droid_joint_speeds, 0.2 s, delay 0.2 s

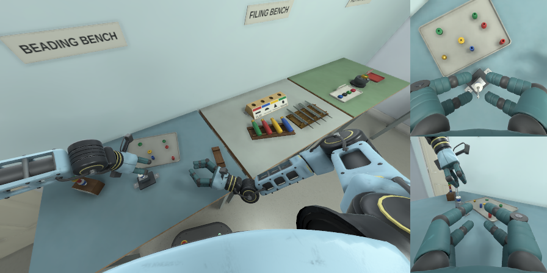R joints 61 50 -129 116 -94 -52 -127, 360 -23 98, 56 83 0, 83 -56 -1, 18, tips 19 -17 132, 19 17 131, -19 17 131, -19 -17 131. L joints 101 67 -120 133 -118 56 -42, 416 186 121, 34 -17 -93, -45 -89 0, 18, tips 19 17 109, 19 -17 109, -19 -17 109, -19 18 109. Torso joints 704. Base. Camera 126 -15 617, 59 -13 -79, -21 -98 0

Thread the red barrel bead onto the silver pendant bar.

[-0.01, 0.00, 0.00, 0.01, 0.00, 0.00, -0.02, 0.83, 0.000, 0.000, 0.000, 0.000, 0.000, 0.000, 0.000, 0.000, 0.000, 0.000, 0.000, 0.000, -0.42, -0.86, 0.13, -0.66, -0.29, -0.07, 0.61, 0.84, 0.000, 0.000, 0.000, 0.000, 0.000, 0.000, 0.000, 0.000, 0.000, 0.000, 0.000, 0.000, 0.000, 0.000, 0.000, 0.00]
